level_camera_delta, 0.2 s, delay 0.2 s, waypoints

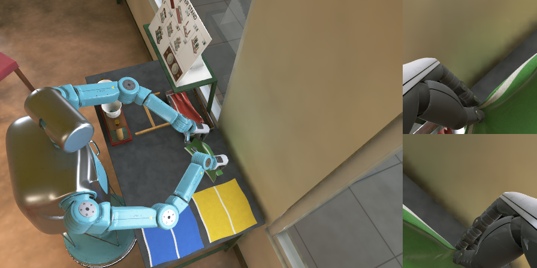R 228 1390 624, 6 100 3, 92 -6 39, 0, tips 15 28 124, 20 41 122, 5 40 122. L 148 1405 789, 6 100 3, -92 6 -39, 0, tips 16 -38 125, 22 -50 126, 4 -46 125. Base. Camera 1500, 9 86 50, 99 -10 0

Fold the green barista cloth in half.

R481473494500500500500t503525491i498488493m500498498 L481465495501500497500t503468485i496521490m501509495 B500501500
